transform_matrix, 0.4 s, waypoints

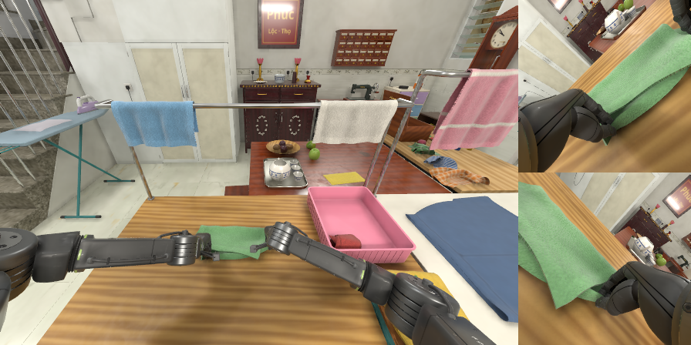R 580 -36 795, 5 1 -100, 99 12 5, 0, tips 12 33 104, 16 47 105, 3 44 106, -10 40 102, -23 41 92. L 547 180 797, 6 0 -100, -100 0 -6, 1, tips 14 -30 105, 19 -43 106, 7 -44 107, -10 -38 102, -24 -40 92. Base. Head 0 32. Camera 143 1 1381, 85 0 -53, 0 -100 0
right matrix: -0.123 0.991 0.053 0.580 0.992 0.122 0.006 -0.036 -0.001 0.054 -0.999 0.795; gripper: 0.000; thumb: 0.012 0.033 0.104; index: 0.016 0.047 0.105; middle: 0.003 0.044 0.106; ring: -0.010 0.040 0.102; little: -0.023 0.041 0.092
left matrix: 0.005 -0.998 0.056 0.547 -1.000 -0.005 0.001 0.180 -0.001 -0.056 -0.998 0.797; gripper: 0.001; thumb: 0.014 -0.030 0.105; index: 0.019 -0.043 0.106; middle: 0.007 -0.044 0.107; ring: -0.010 -0.038 0.102; little: -0.024 -0.040 0.092
base: 0.000 0.000 0.000
head: 0.001 0.557

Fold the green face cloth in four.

right matrix: -0.122 0.991 0.052 0.577 0.993 0.122 0.006 -0.037 -0.001 0.052 -0.999 0.818; thumb: 0.017 0.063 0.087; index: 0.017 0.031 0.098; middle: 0.004 0.035 0.101
left matrix: -0.018 -0.998 0.055 0.551 -1.000 0.018 -0.001 0.181 0.000 -0.055 -0.998 0.819; gripper: 0.000; thumb: 0.017 -0.065 0.087; index: 0.015 -0.024 0.096; middle: 0.004 -0.032 0.100; ring: -0.010 -0.039 0.102
head: 0.001 0.559
